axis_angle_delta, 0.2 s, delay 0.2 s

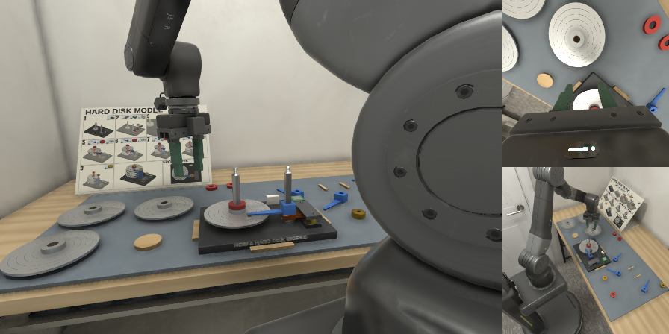R 538 126 126, -1 0 -100, 58 -81 0, 48. Base. Camera -23 175 261, 92 -32 -24, -34 -94 -3

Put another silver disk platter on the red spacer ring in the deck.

position: 5.1 5.0 -5.0; rotation: 0.79 -0.62 -0.03 0.3
base: 0.0 0.0 0.0
